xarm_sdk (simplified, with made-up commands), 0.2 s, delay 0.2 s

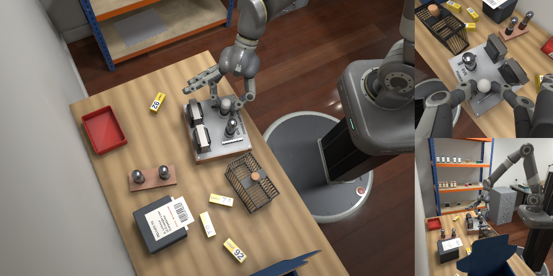R 527 -11 119, 25 50 -83, 92 -40 4, 27, tips 0 -27 176, 30 122 159, 0 24 178, -30 124 157. Base. Camera 660 440 943, -7 -38 -92, -100 8 4
arm.set_servo_cartesian([526.6, -10.9, 119.4, 177.3, -34.1, 67.8])
arm.set_gripper_position(152)
arm.move_thumb(0.0, -26.8, 175.6)
arm.move_index(30.3, 122.0, 159.5)
arm.move_middle(0.0, 23.7, 178.1)
arm.move_ring(-30.3, 124.3, 157.3)
base.move(0.0, 0.0, 0.0)

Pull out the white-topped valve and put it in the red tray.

arm.set_gripper_position(35)
arm.move_thumb(0.0, 9.7, 157.9)
arm.move_index(30.3, 114.8, 164.6)
arm.move_middle(0.0, -28.9, 146.2)
arm.move_ring(-30.3, 116.7, 163.9)
base.move(-0.1, 0.0, 0.0)
